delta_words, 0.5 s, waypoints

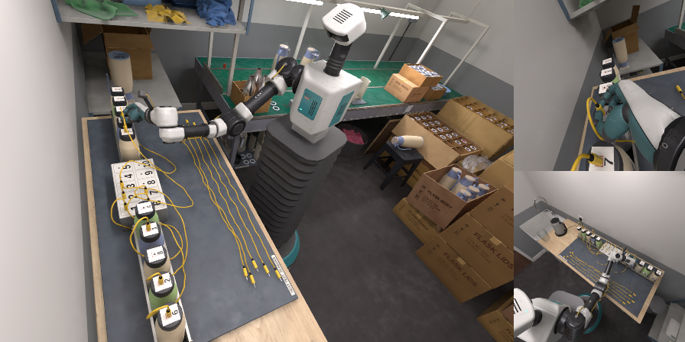R -402 664 872, -82 53 -20, -23 1 97, 0, tips 18 37 105, 19 57 108, 7 45 63, -10 43 56, -22 42 51. Base. Camera 870, 15 68 71, 98 -21 0

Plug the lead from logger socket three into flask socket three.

R up 4 near 1 tipaway 0t501515491i503483489m500501498r500501499l501499500 B500500500
